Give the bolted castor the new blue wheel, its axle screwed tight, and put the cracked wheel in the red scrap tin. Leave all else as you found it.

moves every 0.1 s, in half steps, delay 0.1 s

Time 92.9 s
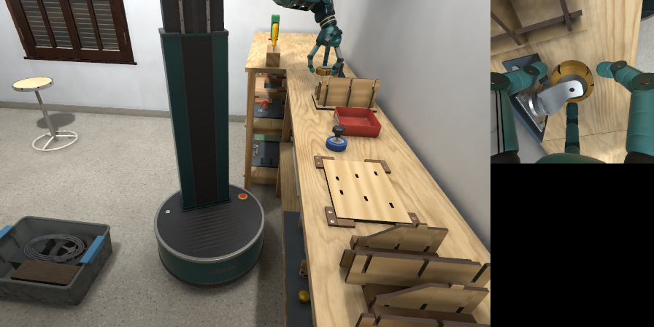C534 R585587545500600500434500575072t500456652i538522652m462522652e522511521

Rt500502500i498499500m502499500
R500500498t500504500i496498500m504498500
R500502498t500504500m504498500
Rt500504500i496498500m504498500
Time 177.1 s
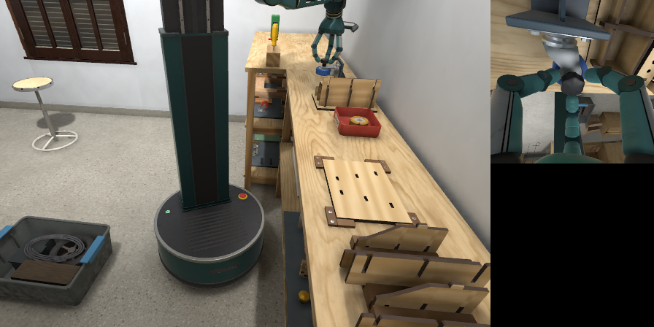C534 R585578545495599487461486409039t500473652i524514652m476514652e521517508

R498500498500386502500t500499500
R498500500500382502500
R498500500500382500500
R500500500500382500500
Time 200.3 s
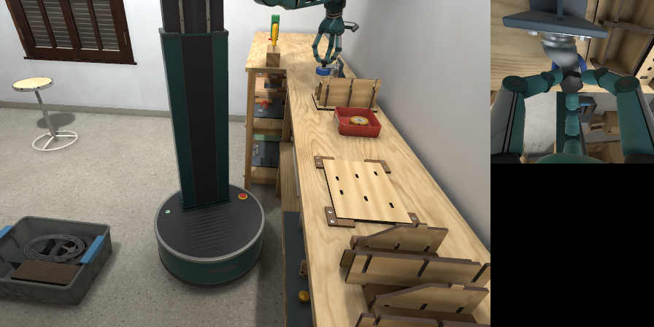C534 R585577544494599488454486412030t500477652i519511651m480512652e520517508

R496444499t500485500i513507501m488507500
R487442494m489507501
R471446487i507504501
R456456477
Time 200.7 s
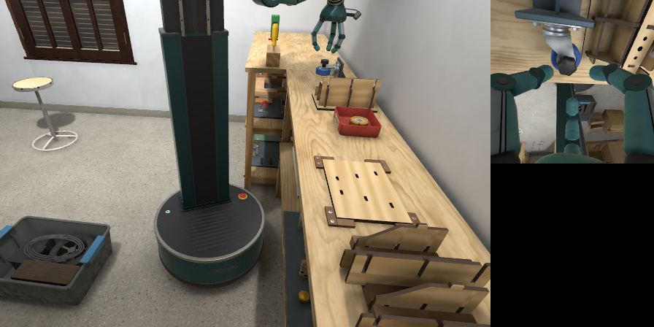C534 R582564543494599488453487413058t500462652i531518652m468518652e519519507

R442466469i502501500
R440476468
R451484474
R469492485
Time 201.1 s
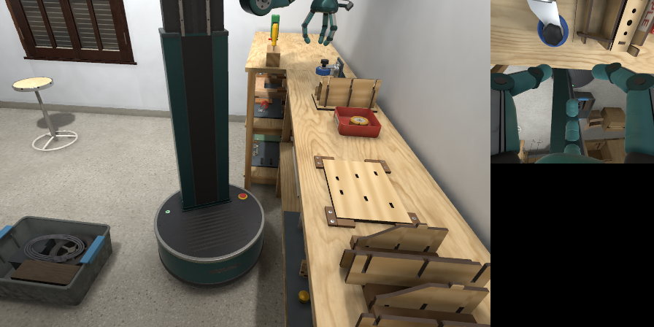C534 R572559537494599488453487413060t500462652i533519652m467519652e512524504

R487498494
hold
hold
hold
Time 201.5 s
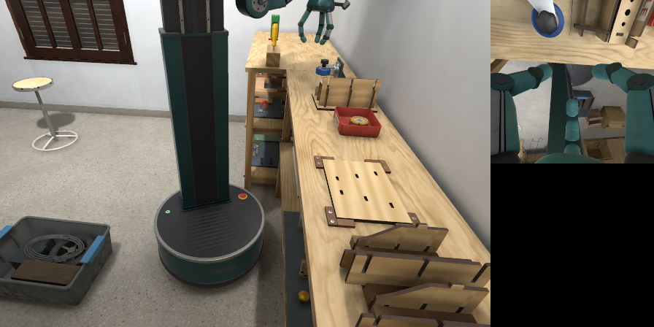C534 R569558536494599488453486413060t500462652i533519652m467519652e509525503

hold
R500500500
R500502502
hold
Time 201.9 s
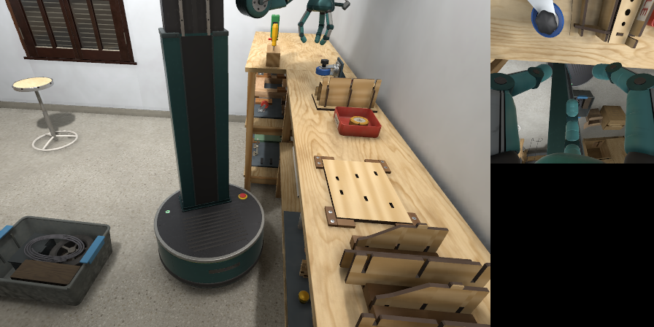C534 R569558536494599488453486413060t500462652i533519652m467519652e510525503

R500500500
hold
hold
hold
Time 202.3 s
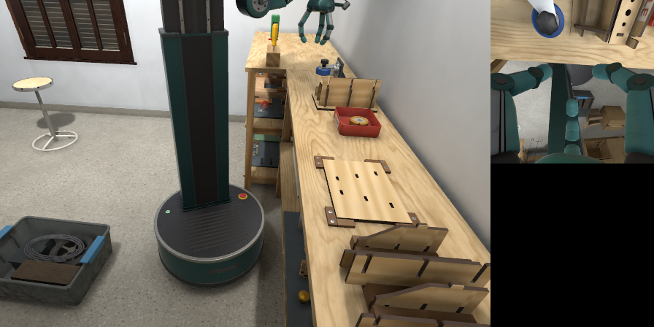C534 R569558536494599488453486413060t500462652i533519652m467519652e510525503

hold
hold
hold
hold
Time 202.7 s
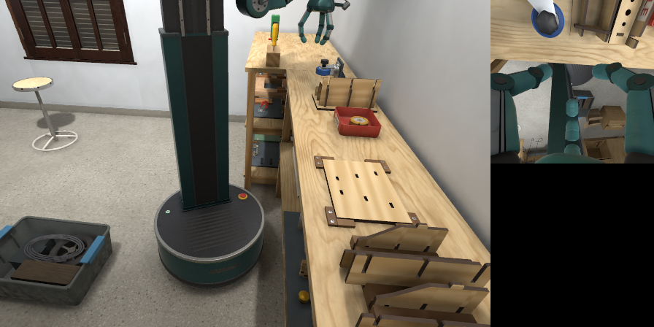C534 R569558536494599488453486413060t500462652i533519652m467519652e510525503

done
